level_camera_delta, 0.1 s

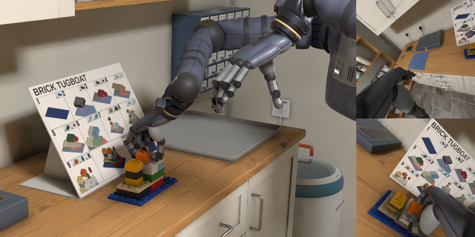R -75 505 1432, 0 100 -1, -90 0 44, 16, tips 17 25 107, 17 67 108, 6 45 63, -10 42 56, -22 42 51. L 133 261 1056, 0 100 0, 98 0 20, 96, tips 15 12 123, 21 -106 124, 4 -106 125, -13 -107 122, -28 -104 102. Camera 589, 1 27 96, 100 -2 0

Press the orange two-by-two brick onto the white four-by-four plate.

R501512501500500500485t500516493i503483492m500500500r500500500l500500500 L500500500
